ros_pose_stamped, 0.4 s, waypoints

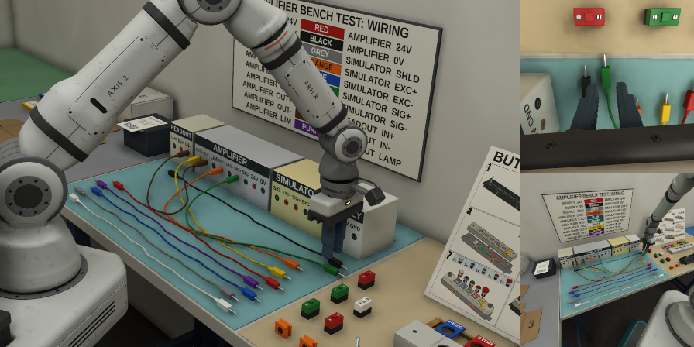R 413 -407 53, 0 0 -100, -92 39 0, 20. Base. Camera -719 -658 700, 86 31 -40, 35 -94 4
pose: {position: {x: 0.4134, y: -0.4074, z: 0.0530}, orientation: {x: -0.554, y: 0.832, z: 0.001, w: 0.001}}
gripper: {position: 0.0198}
base: {forward: 0.0000, left: 0.0000, turn_left: 0.000}

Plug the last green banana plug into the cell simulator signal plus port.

pose: {position: {x: 0.4139, y: -0.4069, z: 0.0153}, orientation: {x: -0.551, y: 0.835, z: 0.001, w: 0.001}}
